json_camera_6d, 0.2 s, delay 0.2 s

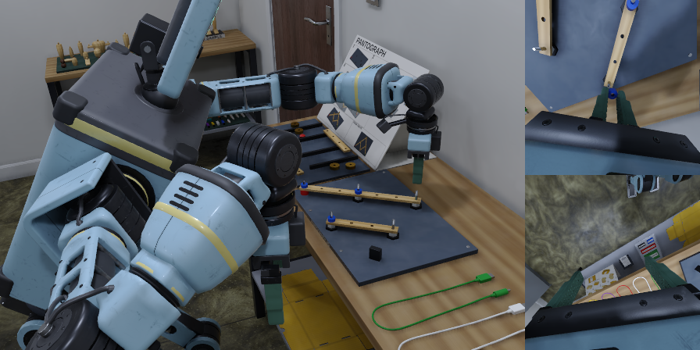R 19 157 783, 8 88 47, 3 -48 88, 110. L 367 3 1311, 7 87 48, 30 -48 82, 16. Base. Camera 744, -8 -87 -48
{"right": {"position": [0.019, 0.157, 0.783], "rotation": [-0.996, 0.057, 0.062, 0.027, -0.476, 0.879], "gripper": 0.110}, "left": {"position": [0.367, 0.003, 1.311], "rotation": [-0.950, -0.085, 0.300, 0.303, -0.480, 0.823], "gripper": 0.016}, "base": [0.000, 0.000, 0.000]}

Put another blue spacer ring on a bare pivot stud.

{"right": {"position": [0.019, 0.156, 0.783], "rotation": [-0.996, 0.057, 0.062, 0.027, -0.477, 0.879], "gripper": 0.110}, "left": {"position": [0.372, 0.012, 1.305], "rotation": [-0.955, -0.074, 0.286, 0.286, -0.483, 0.828], "gripper": 0.000}, "base": [0.000, 0.000, 0.000]}
